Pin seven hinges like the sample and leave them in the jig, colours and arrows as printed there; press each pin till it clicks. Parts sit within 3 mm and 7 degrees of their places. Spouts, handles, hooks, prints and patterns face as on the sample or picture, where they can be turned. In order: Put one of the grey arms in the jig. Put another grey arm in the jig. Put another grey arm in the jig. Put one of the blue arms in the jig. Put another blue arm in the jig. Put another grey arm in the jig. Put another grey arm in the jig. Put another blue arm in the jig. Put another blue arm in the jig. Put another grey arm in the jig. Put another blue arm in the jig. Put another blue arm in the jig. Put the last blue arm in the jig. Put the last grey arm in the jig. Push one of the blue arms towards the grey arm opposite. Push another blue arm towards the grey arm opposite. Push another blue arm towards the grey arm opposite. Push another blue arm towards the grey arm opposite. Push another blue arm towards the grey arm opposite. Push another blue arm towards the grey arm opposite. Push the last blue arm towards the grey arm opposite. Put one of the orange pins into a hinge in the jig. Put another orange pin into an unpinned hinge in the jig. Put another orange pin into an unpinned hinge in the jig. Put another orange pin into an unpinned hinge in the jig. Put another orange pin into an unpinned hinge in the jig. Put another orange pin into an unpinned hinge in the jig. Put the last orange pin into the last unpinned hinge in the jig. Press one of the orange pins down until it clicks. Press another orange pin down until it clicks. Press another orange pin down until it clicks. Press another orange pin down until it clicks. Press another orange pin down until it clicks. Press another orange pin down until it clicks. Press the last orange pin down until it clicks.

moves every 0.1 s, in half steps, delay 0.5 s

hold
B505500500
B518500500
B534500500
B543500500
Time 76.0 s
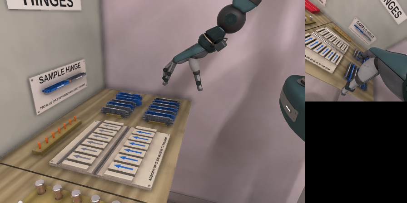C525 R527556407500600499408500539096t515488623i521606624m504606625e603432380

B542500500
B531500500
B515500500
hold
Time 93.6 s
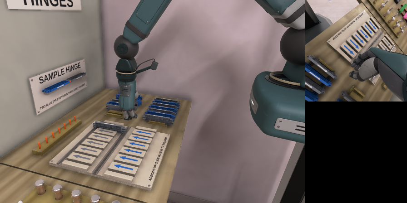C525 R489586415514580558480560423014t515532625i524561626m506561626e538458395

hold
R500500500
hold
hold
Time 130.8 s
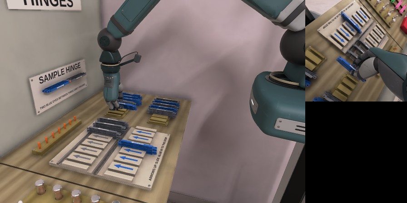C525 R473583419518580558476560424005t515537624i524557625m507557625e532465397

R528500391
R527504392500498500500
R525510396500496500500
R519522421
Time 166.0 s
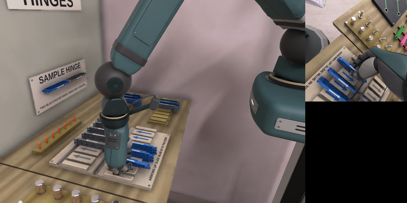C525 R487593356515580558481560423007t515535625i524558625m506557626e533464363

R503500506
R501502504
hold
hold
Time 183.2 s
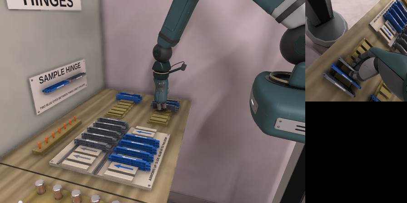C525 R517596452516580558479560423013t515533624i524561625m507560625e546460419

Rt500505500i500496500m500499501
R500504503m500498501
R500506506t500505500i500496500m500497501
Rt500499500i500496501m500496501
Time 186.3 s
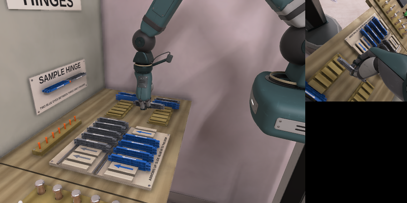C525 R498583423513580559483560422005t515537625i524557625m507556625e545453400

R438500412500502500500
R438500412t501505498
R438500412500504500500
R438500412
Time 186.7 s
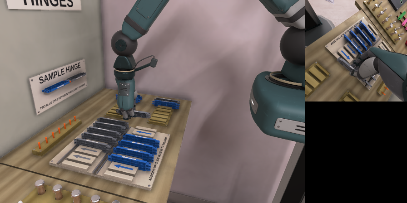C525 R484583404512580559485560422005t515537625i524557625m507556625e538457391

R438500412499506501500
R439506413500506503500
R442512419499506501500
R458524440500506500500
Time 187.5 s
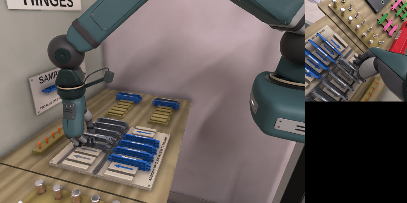C525 R458583366515580558481560423004t516538624i524557625m507556625e526473372

R500500500
hold
hold
R504508513499496501500
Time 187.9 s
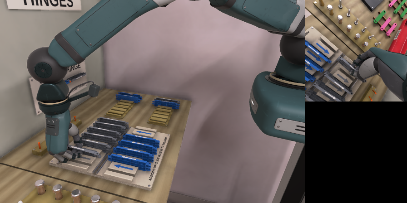C525 R453589360517580558479560423004t516538624i524557625m507556625e521483367

R506516523500494500500
R506518523500496500500
R504516515
R504510510
R503506506
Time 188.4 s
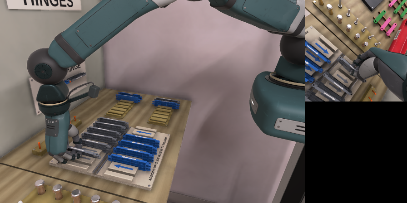C525 R453589360516580558479560423004t516538624i524557625m507556625e521484367

hold
hold
hold
R499500501t500502500i500499500m500498500
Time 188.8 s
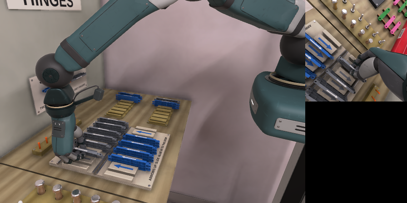C525 R454593364514580558481560422004t516538624i524557625m507556625e521484369

R500500503t500499500i500499500m500499500
R503500506t500498500i500502500m500502500
R502500507500502500500t500496500i500504500m500505500
R502500507500504500500t500496500i500505500
R502502510500504500500i500503500
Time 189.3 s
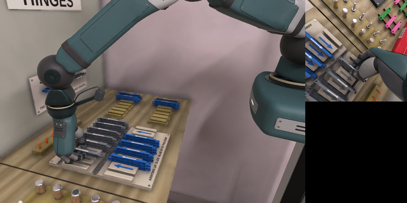C525 R454593364514580558481560422004t516538624i524557625m507556625e521484369

R503500511t500498500m500502500
R503500511500502500500i500501500
R503500508t500499500
R502502507
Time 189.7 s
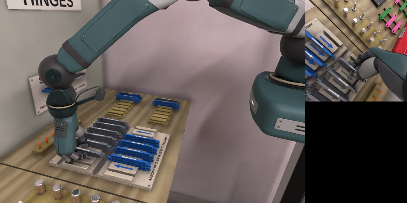C525 R454593365515580558480560423009t515535624i524559625m507559625e521484369

hold
R501500501
hold
hold
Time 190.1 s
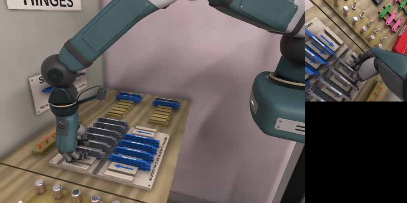C525 R455593367516580558479560423015t515532624i524562625m507562625e521483370

R499492496t500501500
R497484492t500506499i499498500m499498499
R497476492t500501500i500501500m499500500
R500472500t500506498i499498499m500497499
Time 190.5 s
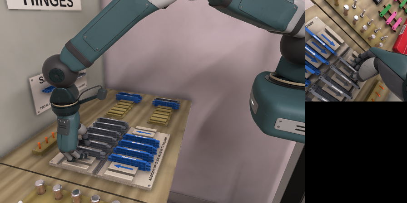C525 R455594368516580558479560423016t515531624i524562625m507562625e521483371

R503474525t500498500i500499500m500500501
R509478554
R514488583
R516494602
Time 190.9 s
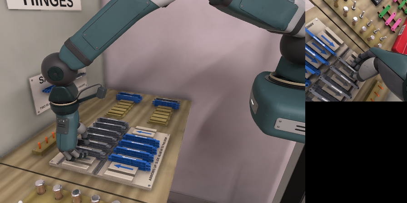C525 R455592367516580558479560423014t515533624i524562625m506562625e521482371

R516500610
R516500610
R517500611
R519498610
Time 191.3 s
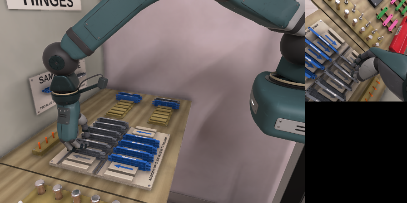C525 R456587372516580558479560423012t515534624i524561625m506561625e523478373

R519498610
R516500610500502500500
R516500610
R516500610
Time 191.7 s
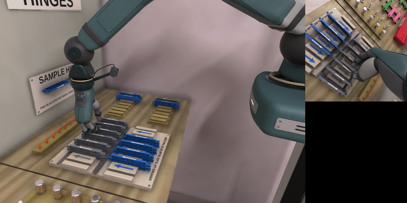C525 R459586394516580558479560423014t515533624i524561625m506561626e524474385

R519500610
R517500611
R516500610
R516500610
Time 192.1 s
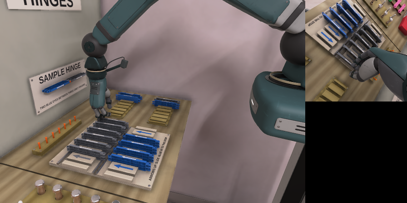C525 R463586418516580558478560423014t515533624i524561625m506561626e526473397

R517500609
R517504603500498500500
R512510582
R508516555
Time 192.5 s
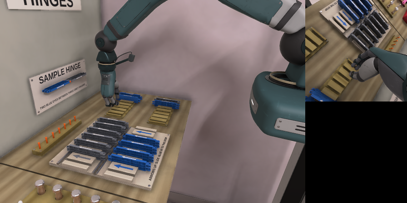C525 R467586441517580558478560423014t515533624i524561625m506561626e528476408

R505514530
R502508513
hold
R500500500
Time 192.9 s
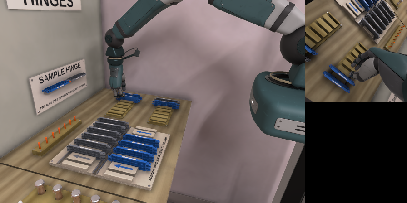C525 R470587464517580558478560423014t515533624i524561625m506561626e531482420

hold
hold
R507510496
R514522494
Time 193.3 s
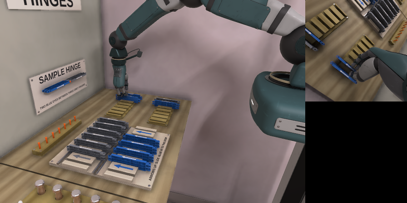C525 R472589472516580558479560423014t515533624i524561625m506562626e531486424

R513526496
R507522498
R503518500
R501516501
R500512500
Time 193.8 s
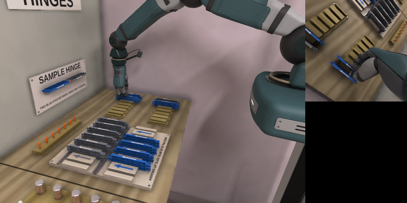C525 R472590472516580558479560423014t515533624i524561625m506562626e531486424

R499506496
R497502492
R497502489
R498500490
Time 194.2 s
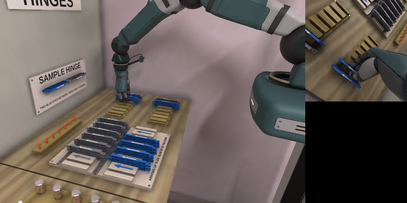C525 R474595471516580558479560423014t515533624i524561625m506562626e531487425

Rm501503500
hold
Rm501504501
R500502500t500504500i500496500m500498501
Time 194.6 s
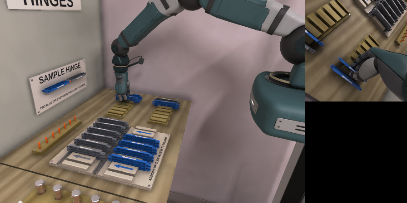C525 R474596471516580558479560423013t515533624i524561625m506560625e530488425

R500504503
R501506504t500504500i500496500m500496500
Rt500498500i500496500m500496500
R500502503t500498500i500496500m500501500
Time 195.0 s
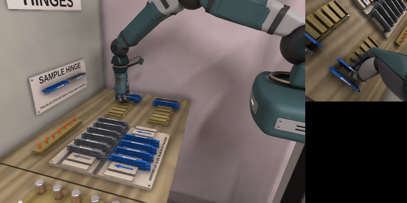C525 R473596469516580558479560423013t515533624i524561625m507559624e530487424

Ri500495500
Rt500505499i500500499m500499500
Rt500508498i499500499m500498500
hold
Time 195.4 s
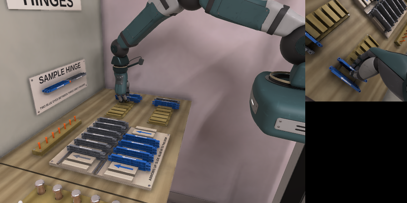C525 R474597470516580558479560423007t515535624i524557625m506556625e530488424

Ri499498499
Rt501504499i500497499
Rm500497499
R500496497
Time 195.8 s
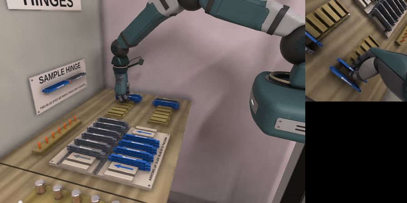C525 R474597470516580558479560423007t515534624i524555625m506555625e530488424

R499492496
R498488493
R498486493
R498480493
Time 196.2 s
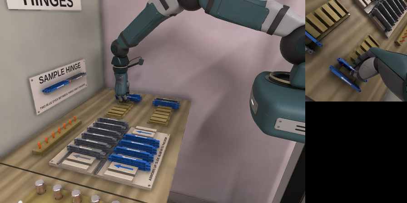C525 R474597470516580558479560423005t515535624i524555625m507555625e530488424

R498472493500502500500
R504458487500514500500
R507448479500530500500
R511454463500552500500
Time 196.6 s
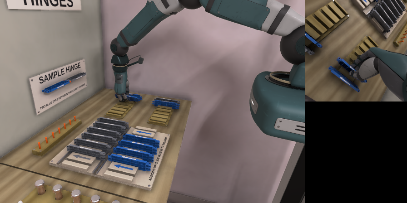C525 R473595469516580558479560423005t516535624i524555625m507555625e530487424

R513472452500570500500
R516486449500580500500
R519494449499582499500
R519498449499582499500
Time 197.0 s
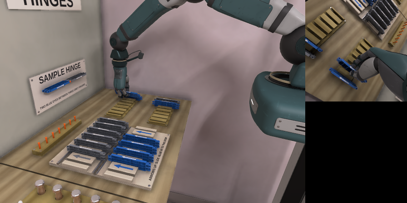C525 R474588467520580557473560425005t516535624i524555625m507555625e531482422

R519500449500582500500
R522502452500582500500
R523500453500582500500
R523500453500582500500
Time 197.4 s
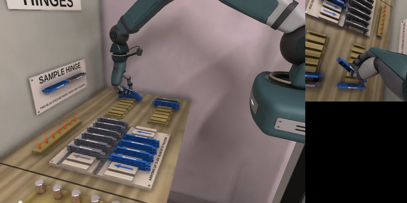C525 R478583456545580540440560447005t516535624i524555625m507555625e534475418

R523500450500582500500
R523500450500582500500t500504499m499497498
R526500450500580500500
R529500450500580500500
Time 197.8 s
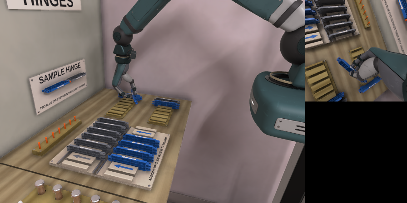C525 R483583444560580507421560490005t516535624i524555625m507555625e535470415

R530498449499582499500
R529498447499582499500
R529500444500582500500
R532502442500582500500
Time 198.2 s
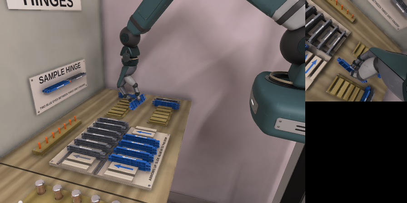C525 R487583433553580473429560536005t516535624i524555625m506554625e539463412

R532502442500580500500
R530508443500574500500
R529516447500568500500
R521524462499550499500
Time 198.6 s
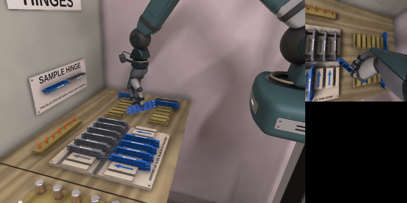C525 R492583420529580447461560570005t516535624i524555625m506554624e543457407

R512528476499530499500
R505522489499514499500
R501510496500506500500
R500502500
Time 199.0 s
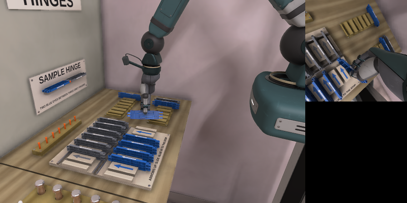C525 R498584408496580440504560580005t516535624i524555625m506554624e547451401

hold
R500500500500500500500
R500500500
hold
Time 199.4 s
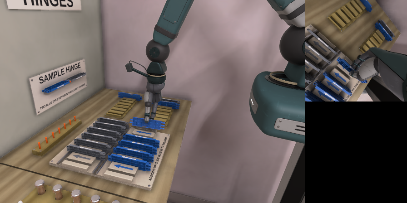C525 R500589403485580442521560577005t516535624i524555625m506554624e545451398

hold
R497512489
R494520477500498500500
R494522477
R496514485
R500510492
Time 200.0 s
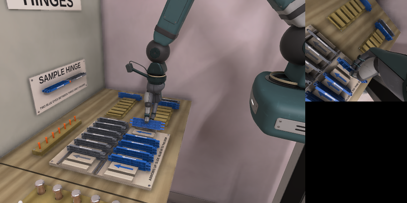C525 R500589403484580442521560577005t516535624i524555625m506554624e545452398

R500506494t499504499
R500504497
hold
hold
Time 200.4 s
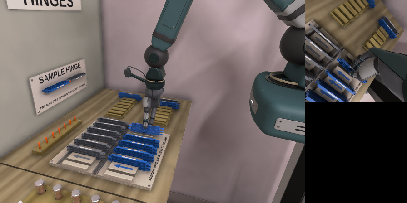C525 R499593399485580442520560577005t516535624i524555625m506554624e542454397

hold
Rt500502500i500499500m500499500
R500498497t501500500i500501500m500499500
R499498496t500498500i500502500m500502500
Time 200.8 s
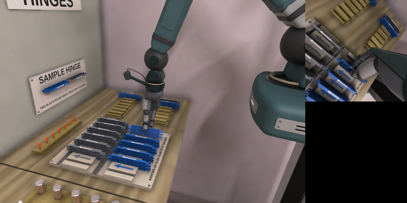C525 R498594398485580442520560577005t515535624i524555625m506554624e541455396

R498498493t500496500i500504500m500504500
R498500493500502500500t500496500i500504500m500505500
R497500492t500498500i500505500m500505500
R497500492m500504500
R498500490i500503500
R498500490
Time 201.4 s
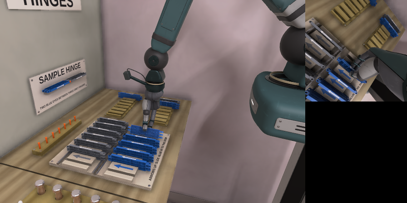C525 R498594398485580442520560577007t515534624i524556625m506555625e541455396

R498500493
Rm500501500
hold
R500500500
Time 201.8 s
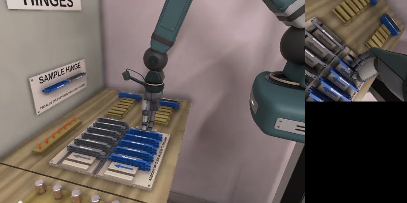C525 R498594396484580442521560577015t515531624i524561625m506561625e541455395

hold
Rm500501500
R501492504t500507498i499498499m500498499
R503484508t501516495i499493498m500493498
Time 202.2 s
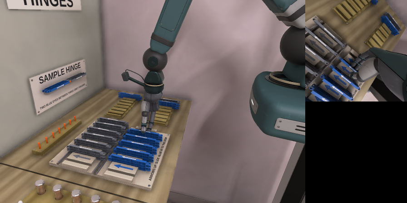C525 R497594395484580442521560577017t515531624i524563625m506562625e541455394

R503476508t503524491i498489497m500489496
R502474510500498500500t503522490i498489496m499490495
R502474521500478500500t499491504i500504502m500503502
R506480537500454500500t499484506i501505502m500507504
R506488551500436500500
R509494556500428500500
